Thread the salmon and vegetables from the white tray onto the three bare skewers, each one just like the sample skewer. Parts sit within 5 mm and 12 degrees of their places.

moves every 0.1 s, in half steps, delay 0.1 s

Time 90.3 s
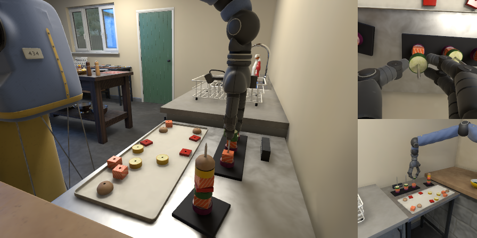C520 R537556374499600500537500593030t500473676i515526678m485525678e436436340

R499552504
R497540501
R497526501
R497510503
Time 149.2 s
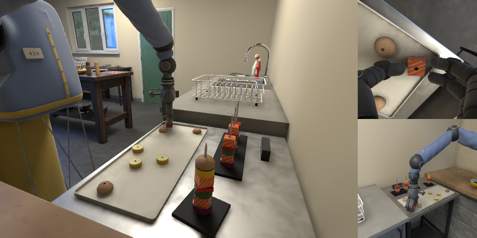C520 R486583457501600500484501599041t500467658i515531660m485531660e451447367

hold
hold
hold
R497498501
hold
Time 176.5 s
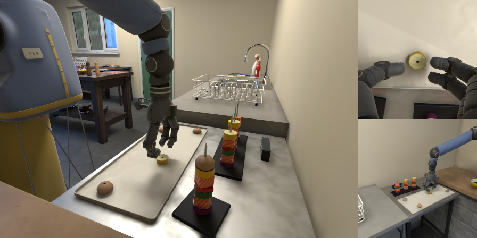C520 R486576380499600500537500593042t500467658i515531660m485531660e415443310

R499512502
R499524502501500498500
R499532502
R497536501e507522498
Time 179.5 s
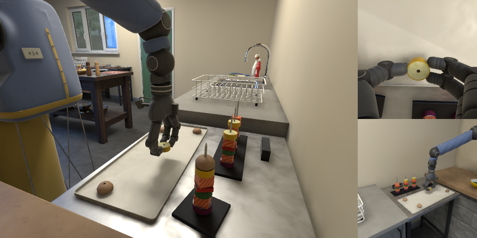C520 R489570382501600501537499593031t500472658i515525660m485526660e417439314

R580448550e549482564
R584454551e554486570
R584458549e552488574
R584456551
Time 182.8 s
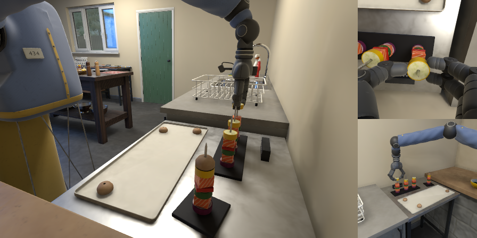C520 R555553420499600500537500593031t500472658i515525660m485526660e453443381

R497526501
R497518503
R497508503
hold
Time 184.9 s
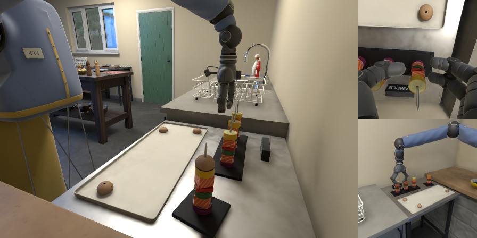C520 R540556425500600500537500593041t500467658i515531660m485531660e450440371

R400524530e483506445
R400526530e485508452
R400528530e488512457
R398528530502500501500e488512462
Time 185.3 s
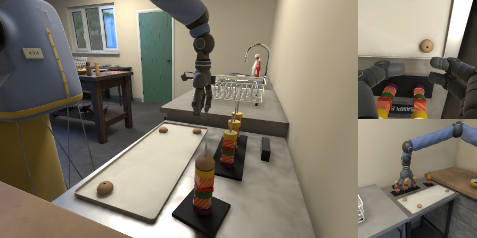C520 R518562431500600500537500593042t500467658i515531660m485531660e446439359

R399526528
R399526528
R401526528
R405526528e499516485
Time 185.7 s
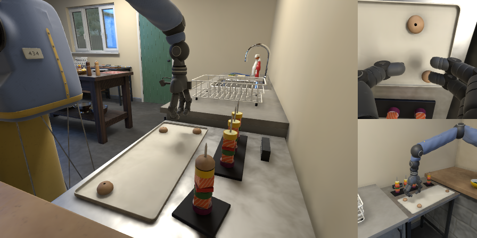C520 R494569437501600500537500593042t500467658i515531660m485531660e443442349

R417526526e501512492
R443524518
R469526510
R490516505
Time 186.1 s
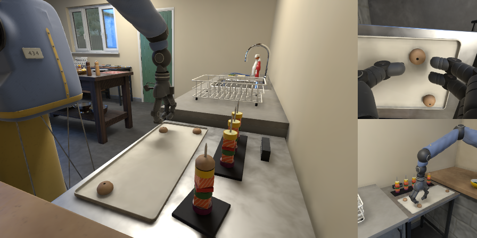C520 R482574440500600500537500593042t500467658i515531660m485531660e443444348

hold
hold
hold
R497512501499500502500
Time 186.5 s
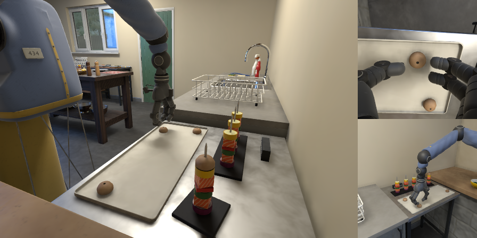C520 R481576441500600500537500593042t500467658i515531660m485531660e444445348

R500526500
R500536500499500502500
R499538502
R497532503
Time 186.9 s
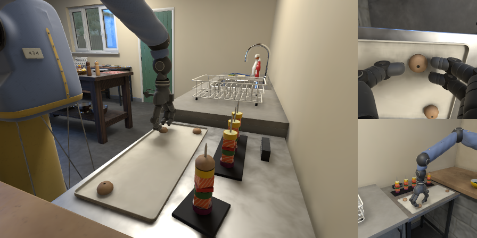C520 R481582440498600500537501593042t500467658i515531660m485531660e445449349

R499520502
R499508502
hold
hold
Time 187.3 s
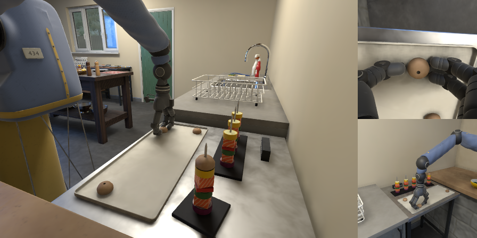C520 R481586440498600500537501593041t500467658i515531660m485531660e446453349

hold
Rt500506500i500495500m500492500
R499500502m500490500
Ri500495500m500495500
Rt500498500i500495500m500501500
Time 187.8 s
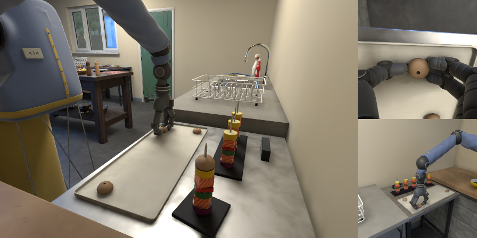C520 R481586441499600500537500593032t500471659i515527660m485526660e446453349

Ri500495500
Rt500500499i500500499m500498500
Rt500503498i500500499m500496499
Rt500503499i500502500m500497500
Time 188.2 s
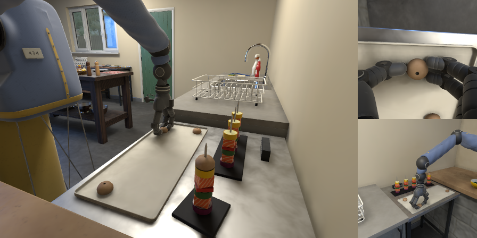C520 R481586440499600500537500593032t500470658i515525659m485526660e446453349

R497494503t500503500i500499500m500497500e499498497
R497484503e497492497
R499470502i500498500m500496499e494482498
R502454501t500503499i500498500e489472494
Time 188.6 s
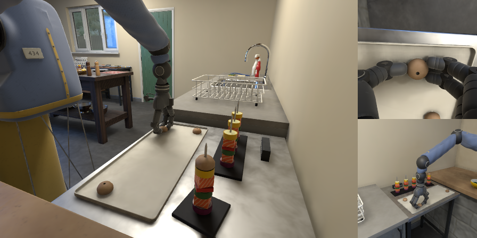C520 R481584441498600500537500593031t500471659i515524660m485525660e445451349

R509436493e483462488
R519420477m500496499e476454479
R537420456e470454470
R552438438e471466468
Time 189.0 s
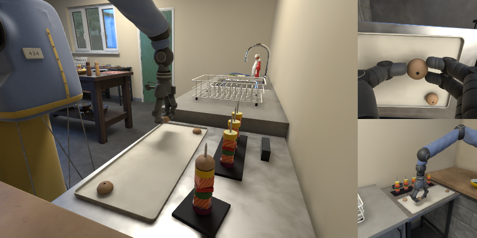C520 R484570437499600500537500593030t500471658i515524660m485525660e442444347

R560454426t500504499i500498499e473478467
R564458423e477482470
R563458425e479482476
R563458425t500503499e483482483
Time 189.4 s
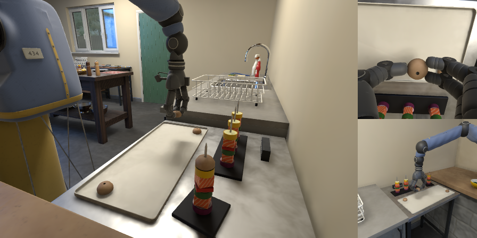C520 R498560420498600501537500593030t500472659i515523660m485525660e436437340

R563458425e486486486
R564458423t500502499i500499500e487486489
R562458422e489486494
R564458423t500503499e495488502
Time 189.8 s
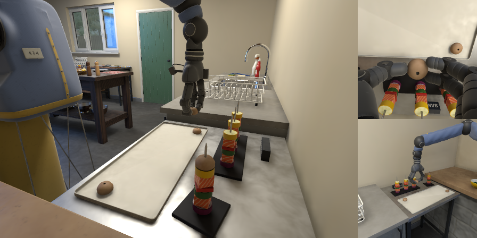C520 R514551401498600501537500593030t500472659i515523660m485525660e432432336

R563458425e498490506
R563458425499500497500i500498499m500496498e504492512
R560466426e507496515
R560476428t500504498i500497499m500495498
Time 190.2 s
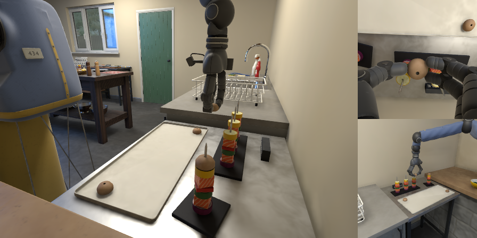C520 R526543387498600501537499593030t500472659i515523660m485524660e431430337

R549488439
R534500457
R518504479
R506500496t500504499i500499500
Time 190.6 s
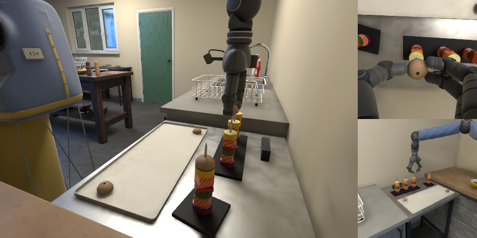C520 R536542375498600501537499593029t500472658i515523659m485524660e433431340

R499496502t500503499m500496499
hold
R497498501498500499500
R497500503
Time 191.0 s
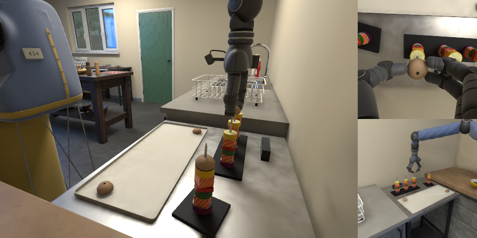C520 R536542374499600501537500593029t500472659i515523660m485524660e433431340

R496502505498500499500
R496504505
R497508503
R499518504
